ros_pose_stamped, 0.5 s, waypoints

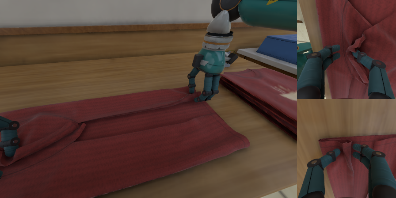R 466 -168 830, -3 0 -100, -97 -23 3, 30, tips 0 -24 145, 12 23 147, -12 23 147. L 253 284 837, -23 -5 -97, 95 21 -24, 30, tips 0 24 145, 12 -23 147, -12 -23 147. Base. Head 0 42. Camera 192 0 1051, 74 0 -67, 0 -100 0
right_pose: {position: {x: 0.4658, y: -0.1679, z: 0.8299}, orientation: {x: 0.785, y: -0.619, z: -0.012, w: 0.010}}
right_gripper: {position: 0.0304}
right_thumb: {thumb_x: 0.0000, thumb_y: -0.0243, thumb_z: 0.1454}
right_index: {index_x: 0.0115, index_y: 0.0232, index_z: 0.1469}
right_middle: {middle_x: -0.0115, middle_y: 0.0231, middle_z: 0.1467}
left_pose: {position: {x: 0.2532, y: 0.2844, z: 0.8369}, orientation: {x: -0.623, y: -0.773, z: 0.094, w: 0.074}}
left_gripper: {position: 0.0302}
left_thumb: {thumb_x: 0.0000, thumb_y: 0.0241, thumb_z: 0.1453}
left_index: {index_x: 0.0115, index_y: -0.0232, index_z: 0.1467}
left_middle: {middle_x: -0.0115, middle_y: -0.0233, middle_z: 0.1468}
base: {forward: 0.0000, left: 0.0000, turn_left: 0.000}
head: {pan: -0.001, tilt: 0.734}

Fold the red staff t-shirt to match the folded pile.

right_pose: {position: {x: 0.4035, y: -0.1755, z: 0.8392}, orientation: {x: 0.785, y: -0.618, z: -0.025, w: 0.022}}
right_gripper: {position: 0.0306}
right_thumb: {thumb_x: 0.0000, thumb_y: -0.0248, thumb_z: 0.1451}
right_index: {index_x: 0.0115, index_y: 0.0236, index_z: 0.1470}
left_pose: {position: {x: 0.2014, y: 0.2446, z: 0.8450}, orientation: {x: -0.617, y: -0.764, z: 0.147, w: 0.116}}
left_gripper: {position: 0.0300}
left_thumb: {thumb_x: 0.0000, thumb_y: 0.0243, thumb_z: 0.1457}
left_index: {index_x: 0.0115, index_y: -0.0229, index_z: 0.1466}
left_middle: {middle_x: -0.0115, middle_y: -0.0238, middle_z: 0.1468}
